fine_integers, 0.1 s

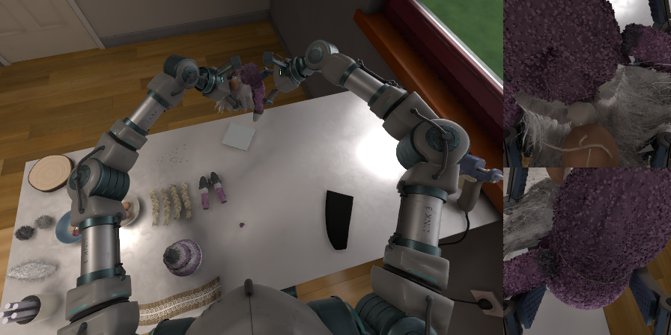R 707 -89 172, 23 69 -68, 97 -8 24, 78. L 706 -39 168, 26 -67 -69, -96 -12 -25, 76. Base. Camera 194 -9 706, 42 -5 -90, -12 -99 0
70711,-8915,17200,-18246,-18517,-10079,7781,70587,-3897,16844,18792,-18323,10200,7591,0,0,0

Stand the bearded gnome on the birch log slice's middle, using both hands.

70643,-8675,17457,-18180,-18496,-10138,5842,70529,-4159,16919,18756,-18327,10227,5780,-67,885,74
